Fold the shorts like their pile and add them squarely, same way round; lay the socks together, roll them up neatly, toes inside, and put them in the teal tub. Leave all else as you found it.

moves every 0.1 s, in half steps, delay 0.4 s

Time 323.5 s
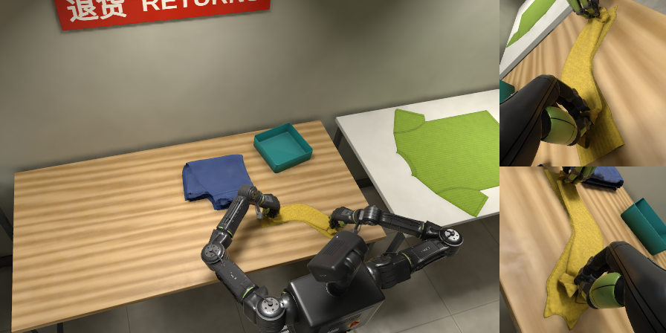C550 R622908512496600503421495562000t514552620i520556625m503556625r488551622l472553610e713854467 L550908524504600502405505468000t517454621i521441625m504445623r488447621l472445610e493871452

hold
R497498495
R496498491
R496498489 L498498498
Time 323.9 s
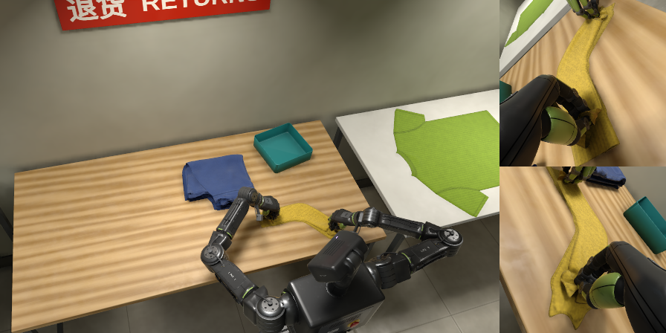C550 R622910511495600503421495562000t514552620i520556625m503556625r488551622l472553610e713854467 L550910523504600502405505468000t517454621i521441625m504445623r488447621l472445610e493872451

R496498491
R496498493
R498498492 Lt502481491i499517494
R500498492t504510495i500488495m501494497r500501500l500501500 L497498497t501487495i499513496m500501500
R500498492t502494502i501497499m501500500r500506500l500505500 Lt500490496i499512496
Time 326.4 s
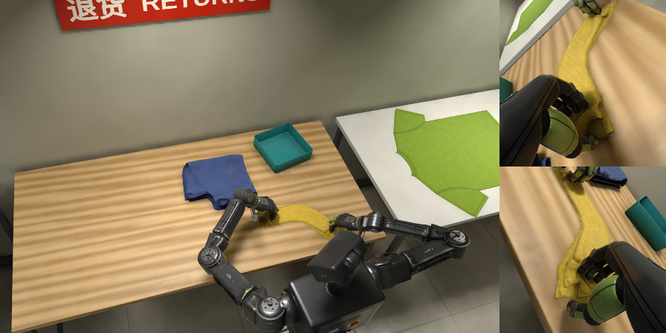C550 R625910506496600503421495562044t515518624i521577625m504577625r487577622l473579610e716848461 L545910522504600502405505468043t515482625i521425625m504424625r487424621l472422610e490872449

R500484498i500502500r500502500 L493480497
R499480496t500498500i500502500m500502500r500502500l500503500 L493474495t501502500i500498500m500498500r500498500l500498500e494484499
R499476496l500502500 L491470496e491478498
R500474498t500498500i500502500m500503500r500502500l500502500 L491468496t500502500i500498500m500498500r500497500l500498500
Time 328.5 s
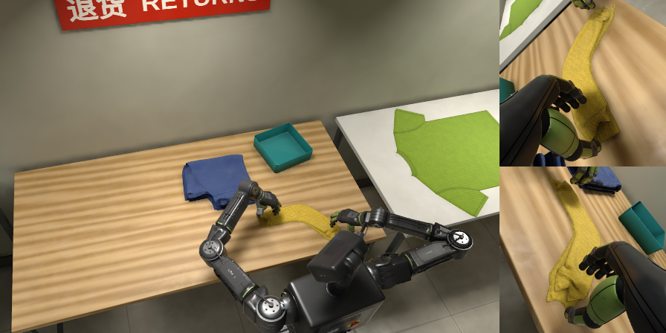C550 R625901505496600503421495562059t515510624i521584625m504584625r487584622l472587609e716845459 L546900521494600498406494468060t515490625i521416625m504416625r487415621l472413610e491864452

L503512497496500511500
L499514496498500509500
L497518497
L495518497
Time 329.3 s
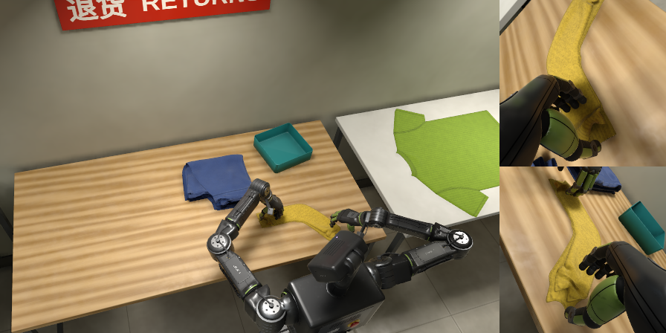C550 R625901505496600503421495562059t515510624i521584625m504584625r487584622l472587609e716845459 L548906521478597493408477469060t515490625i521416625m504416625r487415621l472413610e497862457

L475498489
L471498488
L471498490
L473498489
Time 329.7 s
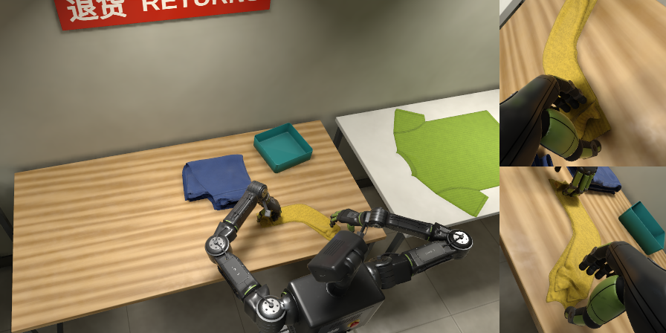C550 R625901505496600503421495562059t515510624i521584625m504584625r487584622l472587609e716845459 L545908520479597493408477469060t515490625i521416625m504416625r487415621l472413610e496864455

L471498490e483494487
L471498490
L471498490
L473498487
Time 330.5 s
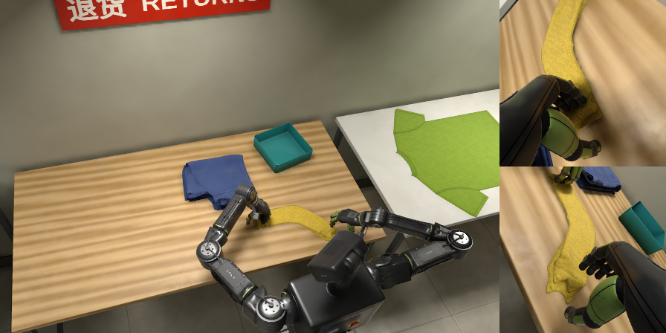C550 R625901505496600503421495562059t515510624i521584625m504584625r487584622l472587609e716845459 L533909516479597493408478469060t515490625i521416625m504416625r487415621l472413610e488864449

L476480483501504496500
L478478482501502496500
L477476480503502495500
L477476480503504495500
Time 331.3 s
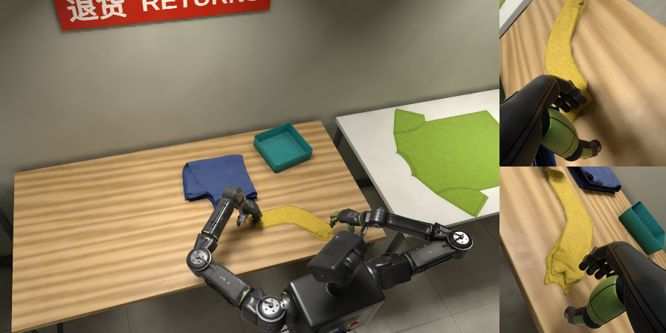C550 R625901505496600503421495562059t515510624i521584625m504584625r487584622l472587609e716845459 L523903510484599496406484471060t515490625i521416625m504416625r487415621l472413610e481864441

L475492479501504494500e482496473
L475492477503502493500
L475492477503502493500
L476494476501502494500
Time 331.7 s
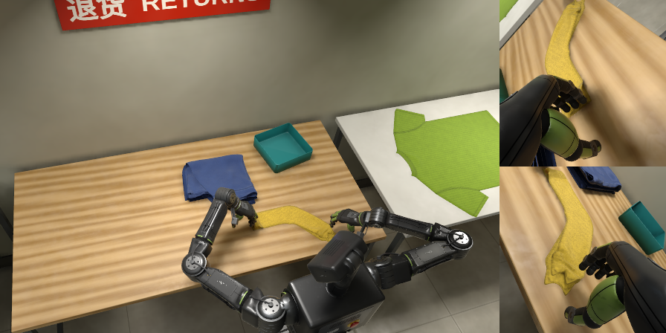C550 R625901505496600503421495562059t515510624i521584625m504584625r487584622l472587609e716845459 L518900506488599497404488473060t515490625i521416625m504416625r487415621l472413610e477864437

L477494478501502494500
L475496479501502494500
L477496480501502494500
L479496480501502496500
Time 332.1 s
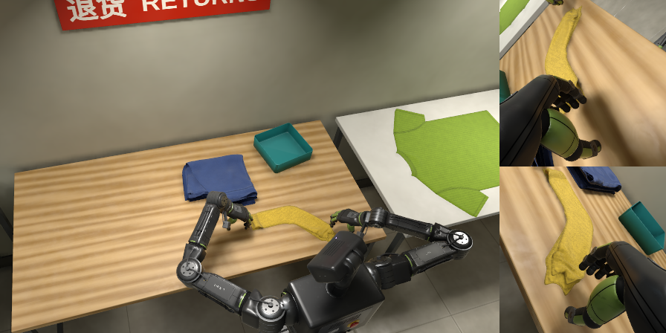C550 R625901505496600503421495562059t515510624i521584625m504584625r487584622l472587609e716845459 L513899502494600499403493475060t515490625i521416625m504416625r487415621l472413610e473863431

L482498481501502496500
L484498483501502496500
L490498490
hold
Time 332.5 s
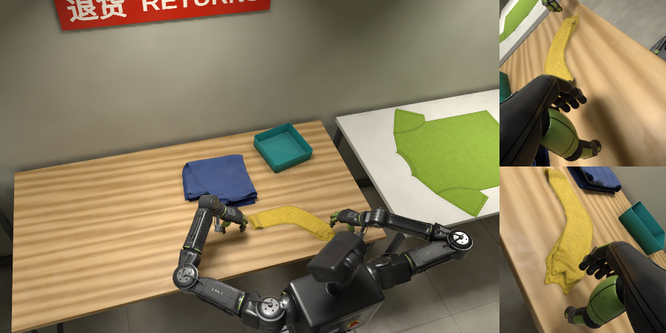C550 R625901505496600503421495562059t515510624i521584625m504584625r487584622l472587609e716845459 L508898498498600499403498476060t515490625i521416625m504416625r487415621l472413610e470864426

R500498500
hold
L500498498
hold
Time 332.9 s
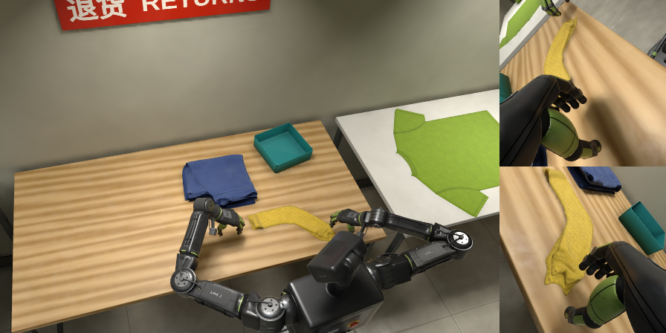C550 R625901505496600503421495562059t515510624i521584625m504584625r487584622l472587609e716845459 L505898495500600500403500478060t515490625i521416625m504416625r487415621l472413610e469865422

hold
R500500498e500496502 L500492498e500490498
Re498490502 L500486498e500484498
Re499482504 L500480500e500480500
Re499480504 L500476498e500476500
Re497476507 L500468498e500468500
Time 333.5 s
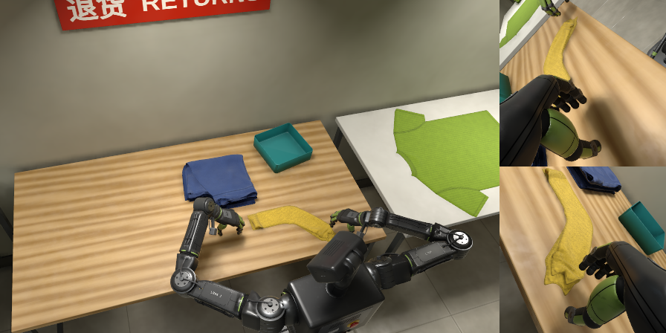C550 R625901505496600503421495562059t515510624i521584625m504584625r487584622l472587609e716845459 L506898495500600500403500478060t515490625i521416625m504416625r487415621l472413610e469865422

Re497474507 L500464498e500466500
Re498470509 L502460498e500462500
Re496472509 L502460498e500460500
Re496472509 L500458498e500458500
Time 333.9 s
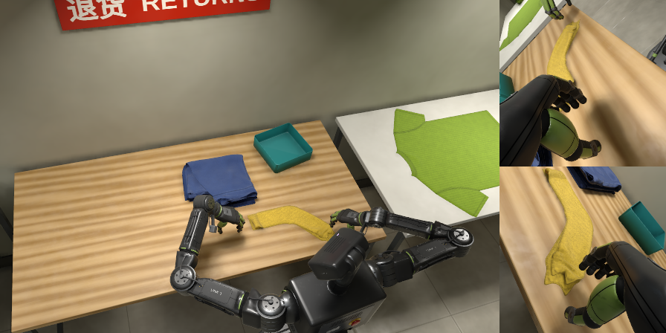C550 R625901505496600503421495562059t515510624i521584625m504584625r487584622l472587609e716842460 L505894495500600500403500478060t515490625i521416625m504416625r487415621l472413610e469860422

R500500498e496474511 L500458498e500460500
Re496474509 L500458498e500460500
Re496478509 L500462498e500462500
Re496480509 L500464498e500466500
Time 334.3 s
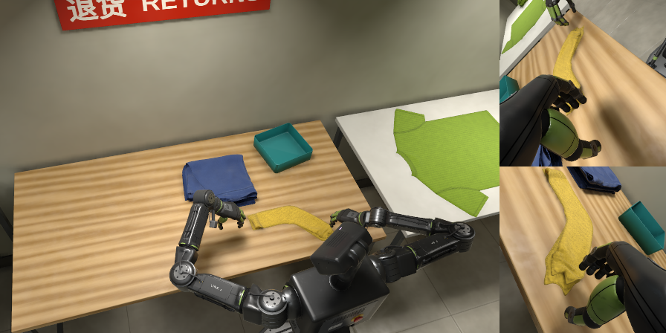C550 R625901505496600503421495562059t515510624i521584625m504584625r487584622l472587609e716836462 L506885495500600500403500478060t515490625i521416625m504416625r487415621l472413610e469852422

R500496498e497482507 L500468498e500470500
Re497486505 L500472498e500476500
Re499490504 L500478498e500482500
L502486498e500488500
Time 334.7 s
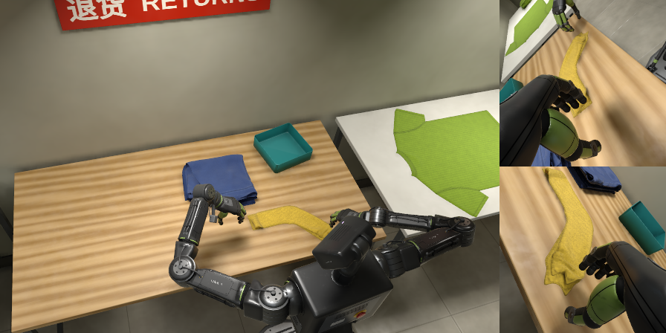C550 R625901505496600503421495562059t515510624i521584625m504584625r487584622l472587609e715831464 L506877495500600500403500478060t515490625i521416625m504416625r487415621l472413610e469843422

L502492498
hold
hold
hold
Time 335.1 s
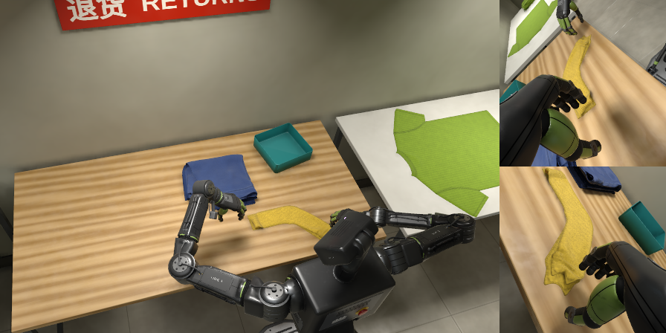C550 R625901506496600503421495562059t515510624i521584625m504584625r487584622l472587609e714827465 L505871495500600500403500478060t515490625i521416625m504416625r487415621l472413610e469838422

hold
R495496497500496498500t500496500i500504500m500504500r500504500l501502500
R489496494497494497500t500494500i500505500m500505500r500506500
R486498493497494495500t500493500i500507500m500507500r500507500l500504499
R486498493497494495500
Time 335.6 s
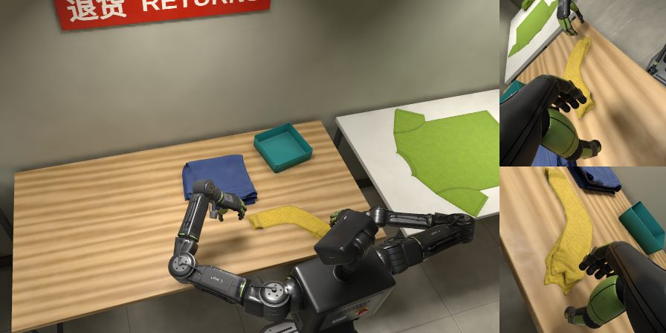C550 R625901505496600503421495562059t515510624i521584625m504584625r487584622l472587609e714827466 L506871495500600500403500478060t515490625i521416625m504416625r487415621l472413610e469837422

R487498495497496497500t500494500i500505500m500505500r500505500l500505499
R489500496497496497500t500495500i500505500m500505500r500505500l500504499
R491502496497496497500t500495500m500505500r500505500l500504499
R493502495499496496500t500496500i500504500m500504500r500504500l500505498
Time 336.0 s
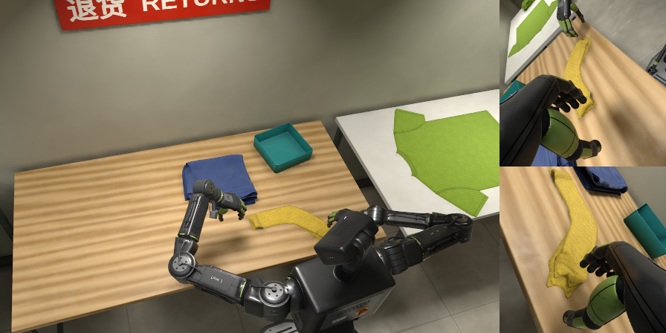C550 R623901505498600502419497559070t515505624i521589625m504589625r487590622l473589609e713830467 L506871495500600500403500478060t515490625i521416625m504416625r487415621l472413610e469837422

R493504495m500503500
R495504497500498498500t500498500i500503500m500502500r500502500l500504498
R497506497i500501500
R495508497m500501500
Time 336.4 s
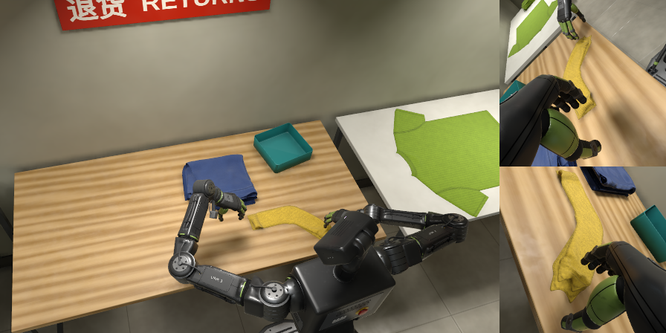C550 R621901504501600499417502556084t515497624i521596625m504596625r487597622l472595607e711834470 L506871495500600500403500478060t515490625i521416625m504416625r487415621l472413610e469837422

R497510497500498500500
R500512498
R500522498
R500528498
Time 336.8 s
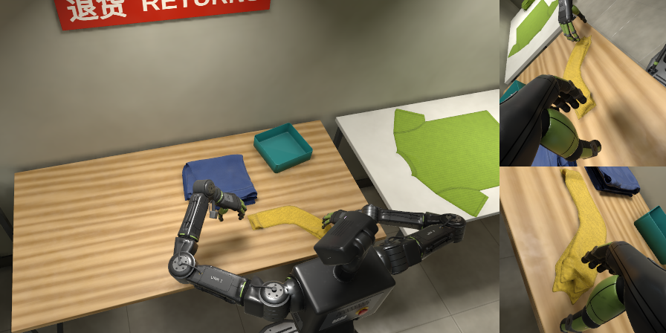C550 R619903504503600499416503555089t515495624i521599625m504599625r487599622l473598605e710836471 L506871495500600500403500478060t515490625i521416625m504416625r487415621l472413610e469837422

R502518498
R500504498
hold
hold
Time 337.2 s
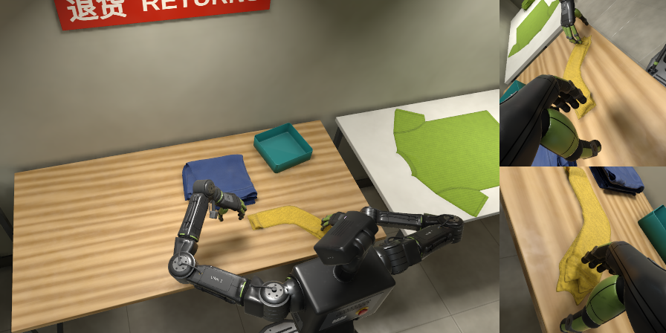C550 R619907503503600499416503554089t515495624i521599625m504599625r487599622l473598605e710838471 L506871495500600500403500478060t515490625i521416625m504416625r487415621l472413610e469837422

hold
R502498500
R502500498
R500502498
R500502498
hold
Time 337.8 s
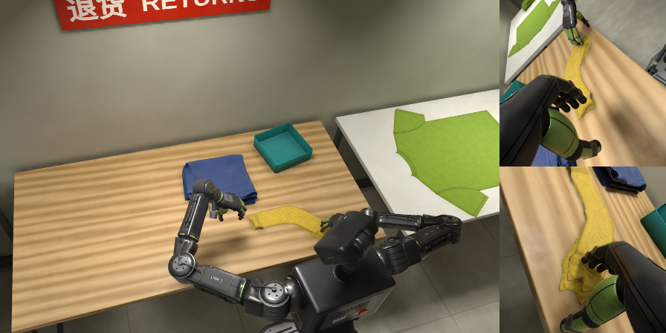C550 R619909503503600499416503554089t515495624i521599625m504599625r487599622l473598605e709839472 L506871495500600500403500478060t515490625i521416625m504416625r487415621l472413610e469837422

R502500498
R500502498
R500502498
R500502498
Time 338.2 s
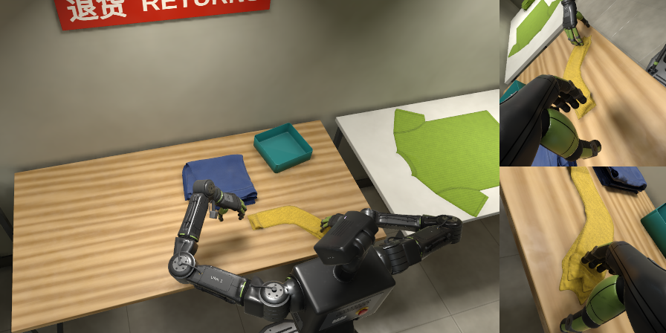C550 R619910504503600499416503554089t515495624i521599625m504599625r487599622l473598605e709839472 L506871495500600500403500478060t515490625i521416625m504416625r487415621l472413610e469837422

hold
R502500498
R502500498
hold
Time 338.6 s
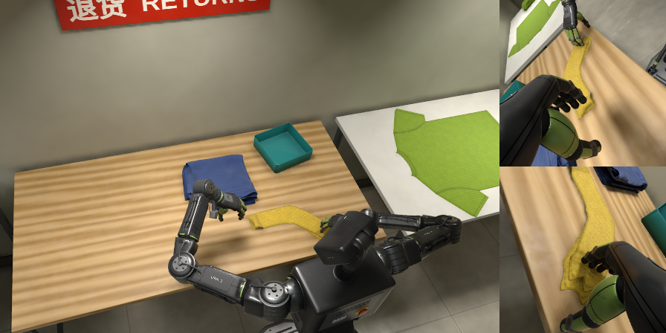C550 R619910503503600499416503554089t515495624i521599625m504599625r487599622l473598605e709840472 L506871495500600500403500478060t515490625i521416625m504416625r487415621l472413610e469837422

R500500498
hold
hold
R505498495498502498500
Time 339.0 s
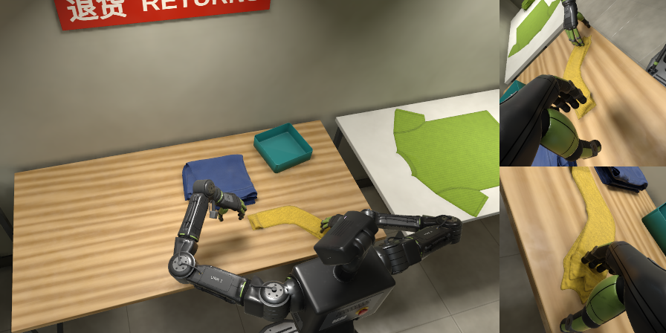C550 R619911503503600499416503554089t515495624i521599625m504599625r487599622l473598605e709840472 L506871495500600500403500478060t515490625i521416625m504416625r487415621l472413610e469837422

R510500492
R514500489
R516500488
R517498486
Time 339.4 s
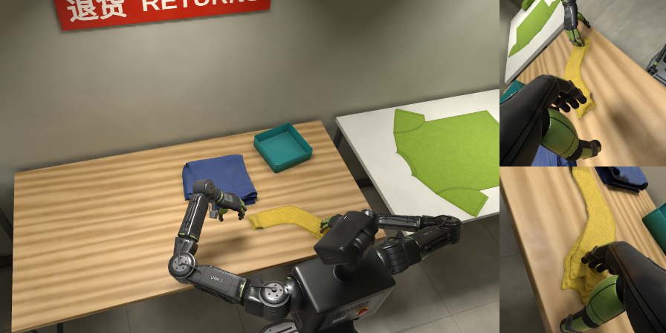C550 R619911503503600498416503554089t515495624i521599625m504599625r487599622l473598605e709840472 L506871495500600500403500478060t515490625i521416625m504416625r487415621l472413610e469837422

R519498486500500500500
R519500486500500502500m500499500
R519500486
R517500486502500502500
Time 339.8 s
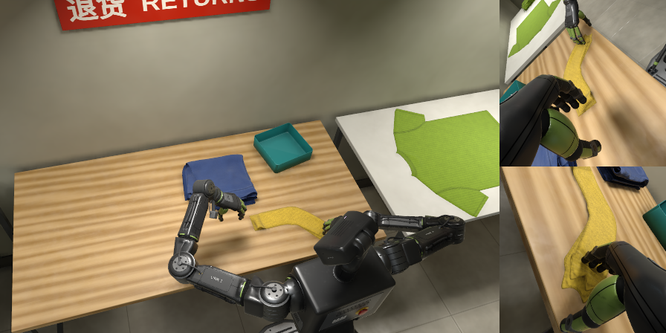C550 R622911502503600498416504555090t515495624i521599625m504600625r487599622l473598605e711837470 L506870495500600500403500478060t515490625i521416625m504416625r487415621l472413610e469837422

R518500488503500503500
R518502490506500507500
R518506488506500511500m500499500
R515506486509500514500
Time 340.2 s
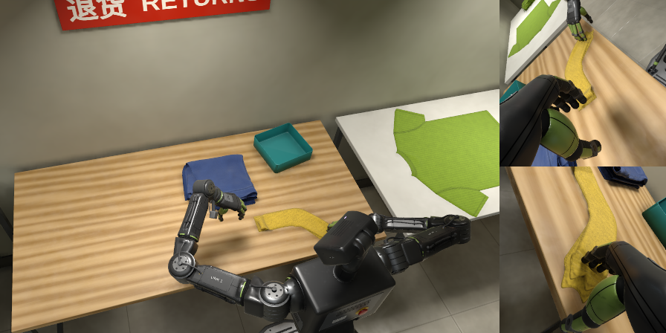C550 R627911499502600498416503555090t515495624i521599625m504600625r487599622l473598605e713832467 L506870495500600500403500478060t515490625i521416625m504416625r487415621l472413610e469837422

R516506488512500516500
R514508489509500514500
R510506492509500512500
R509506492509500512500
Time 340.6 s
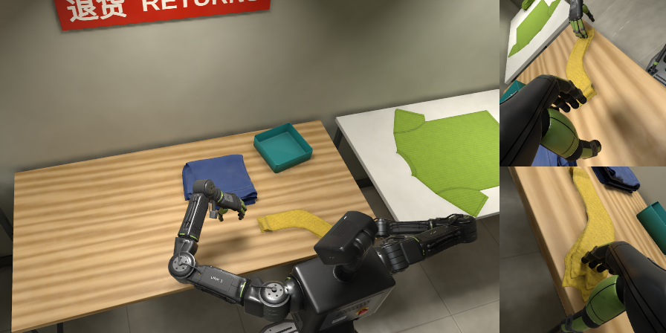C550 R630912497495600503417495555090t515495624i521599625m504599625r487599622l473598605e715826464 L506870495500600500403500478060t515490625i521416625m504416625r487415621l472413610e469837422

R509506492509500512500
R510506492507500513500
R510508492509500514500
R510508492509500514500
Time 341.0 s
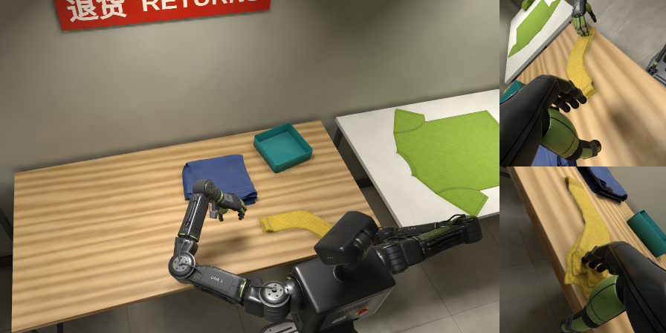C550 R632914495485598511418481554090t515495624i521599625m504599625r487599622l473598605e716822461 L506871495500600500403500478060t515490625i521416625m504416625r487415621l472413610e469837422

R510508492510500516500
R510508492512500518500
R510508490512498520500i499499500m500499500l499501500
R510508488512498520500i499498500
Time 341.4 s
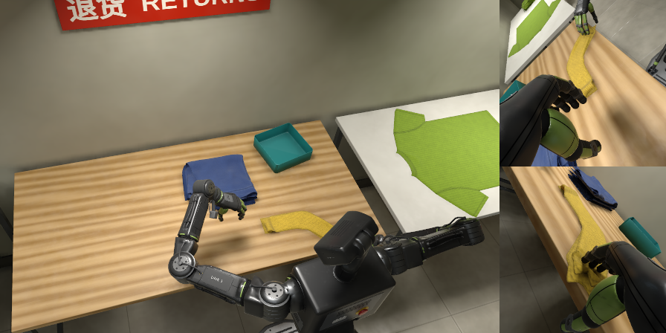C550 R634916494475595517420470552090t515495624i521599625m504599625r487599622l473598605e717823459 L506871495500600500403500478060t515490625i521416625m504416625r487415621l472413610e469837422

R510508490512500520500t500502500r500494500l500496502
R510510492512500520500t501507501i500497501m500498500
R509508492512500520500t500501500i501499500m500499500r500496500l500497501
R509508492512500520500t500506501i500496501m500498500r500497500l500498501
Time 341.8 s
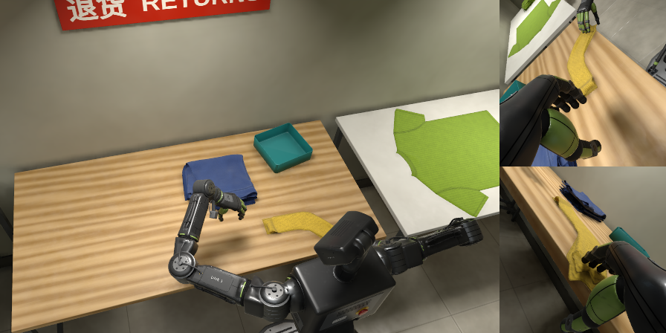C550 R636918493462589525426454549089t515495624i521599625m504599625r487599622l472599605e716825460 L506870495500600500403500478060t515490625i521416625m504416625r487415621l472413610e469837422

R509508492512500518500t500499500i500499500m500499500r500499500l500501500
R507506494512500518500t500507500i500497500m500497500r500499500l500501500
R505504495512500516500t500514501i500494501m500496501
R501502496506500509500t500498499i500500499m500499500r500502500l500502499
